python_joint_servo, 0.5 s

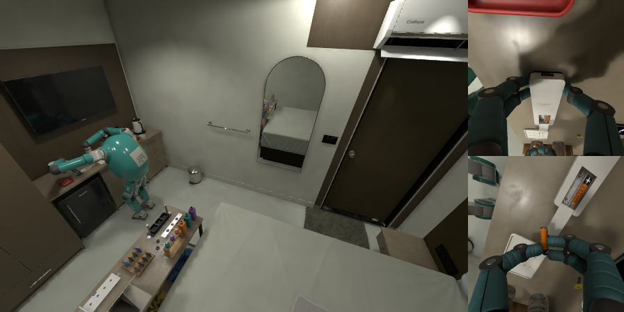R joints 100 37 -80 100 84 -83 66, 440 -7 53, 0 -1 -100, 95 32 0, 4, tips 0 -12 129, 12 9 130, -12 9 130. L joints 82 66 -72 97 -82 67 33, 489 190 20, -7 -29 -96, 98 -21 -1, 44, tips 0 32 145, 12 -29 146, -12 -29 146. Torso joints 431. Base. Camera -1501 1485 1414, 12 -81 -57, -99 -16 2
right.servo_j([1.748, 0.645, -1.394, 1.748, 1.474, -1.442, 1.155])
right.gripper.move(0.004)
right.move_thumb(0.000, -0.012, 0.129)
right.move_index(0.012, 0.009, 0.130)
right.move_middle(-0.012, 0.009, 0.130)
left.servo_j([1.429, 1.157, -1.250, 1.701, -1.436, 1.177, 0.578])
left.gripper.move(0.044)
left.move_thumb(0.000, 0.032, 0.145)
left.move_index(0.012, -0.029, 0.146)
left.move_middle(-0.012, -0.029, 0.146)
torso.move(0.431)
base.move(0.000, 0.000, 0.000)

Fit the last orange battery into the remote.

right.servo_j([1.816, 0.437, -1.422, 1.510, 1.500, -1.539, 1.487])
right.gripper.move(0.000)
right.move_thumb(0.000, -0.009, 0.127)
right.move_index(0.012, 0.008, 0.129)
right.move_middle(-0.012, 0.006, 0.128)
left.gripper.move(0.029)
left.move_thumb(0.000, 0.009, 0.139)
left.move_index(0.012, -0.012, 0.141)
left.move_middle(-0.012, -0.011, 0.140)
